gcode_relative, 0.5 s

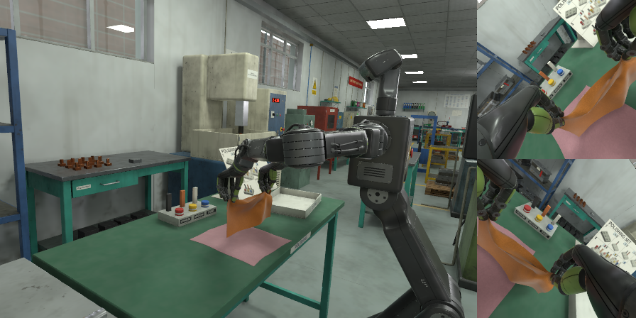R 413 114 153, 4 -1 -100, 100 -8 5, 0, tips 16 44 122, 21 58 125, 4 57 124, -12 53 122, -27 55 109. L 460 299 154, 6 -1 -100, -91 40 -6, 0, tips 16 -38 126, 22 -51 126, 4 -53 126, -12 -47 122, -28 -49 109. Base. Camera -117 1206 472, 52 -84 -16, -85 -53 5

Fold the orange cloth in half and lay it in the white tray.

T1 G91 G1 X-0.7 Y-0.1 Z0.3 A0.0 B0.0 C0.0 S0.6
T2 G91 G1 X-0.7 Y0.0 Z0.5
M100 (base) 0.3 0.8 0.0
